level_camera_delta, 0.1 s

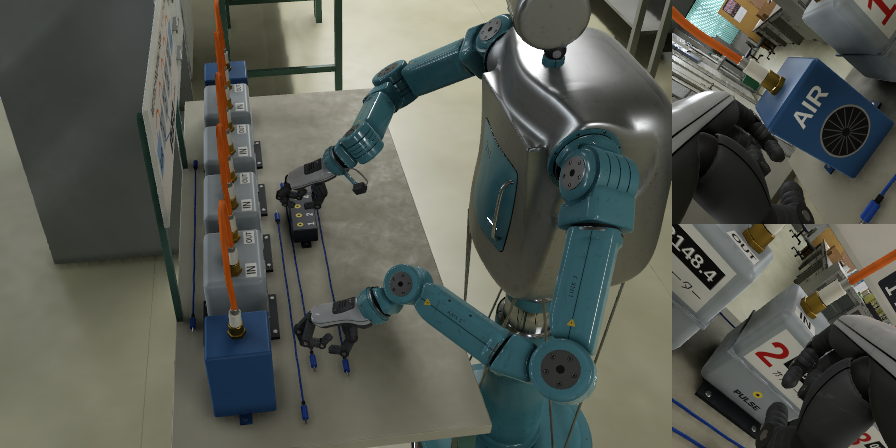R -90 1037 1329, -18 97 13, -98 -18 -5, 8, tips 17 30 107, 18 63 108, 7 43 74. L -36 1042 915, -26 96 -14, 96 24 -10, 12, tips 17 -28 106, 17 -66 108, 6 -43 75. Base. Camera 1204, 0 63 78, 100 1 0

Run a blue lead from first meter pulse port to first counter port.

R504508525516494496499t500500499i499500500m500500500 L508506495484509495501t500500500i500500500m500500500 B500500500
